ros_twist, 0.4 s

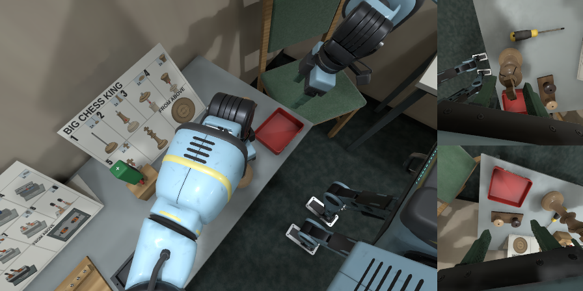R 413 -72 255, 30 17 -94, -47 88 1, 76. L 434 166 224, -1 1 -100, 92 -38 -1, 51. Base. Camera 297 295 762, 33 -21 -92, -75 -65 -12

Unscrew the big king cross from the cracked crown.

right_twist: {linear: {x: 0.000, y: 0.000, z: 0.000}, angular: {x: 0.00, y: 0.00, z: 0.00}}
right_gripper: {position: 0.076}
left_twist: {linear: {x: -0.001, y: -0.002, z: 0.001}, angular: {x: 0.00, y: 0.00, z: -1.96}}
left_gripper: {position: 0.051}
cmd_vel: {linear: {x: 0.000, y: 0.000}, angular: {z: 0.000}}
